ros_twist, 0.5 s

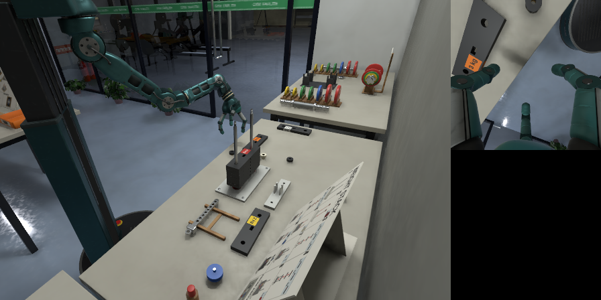R 618 52 77, 0 -1 -100, -71 70 0, 100, tips 0 -59 153, 50 29 152, -50 29 152. Base. Camera 257 -1041 636, 24 82 -51, 95 -31 -4

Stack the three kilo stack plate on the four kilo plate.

twist: {linear: {x: 0.001, y: 0.000, z: 0.000}, angular: {x: 0.00, y: 0.00, z: 0.00}}
gripper: {position: 0.100}
thumb: {thumb_x: 0.000, thumb_y: 0.000, thumb_z: 0.000}
index: {index_x: 0.000, index_y: 0.000, index_z: 0.000}
middle: {middle_x: 0.000, middle_y: 0.000, middle_z: 0.000}
cmd_vel: {linear: {x: 0.176, y: -0.009}, angular: {z: -0.215}}
